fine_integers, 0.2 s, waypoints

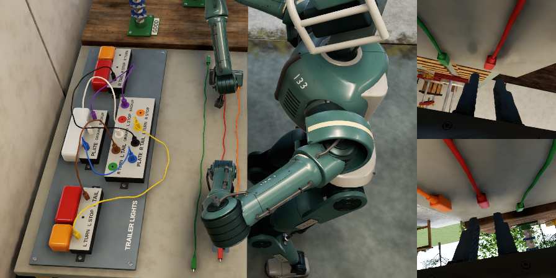R 301 -287 42, 0 -79 -61, 100 0 1, 22. L 297 356 40, -1 80 -59, -100 -1 0, 23. Base. Camera 314 802 1214, 2 -56 -83, -100 -5 0
30079,-28659,4152,16812,16639,-8140,2172,29706,35626,4049,-16721,16533,8438,2260,0,0,0

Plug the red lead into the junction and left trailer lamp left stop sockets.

30180,-28725,2693,16680,16634,-8155,1843,29835,35729,2665,-16743,16591,8443,1930,-1,0,0
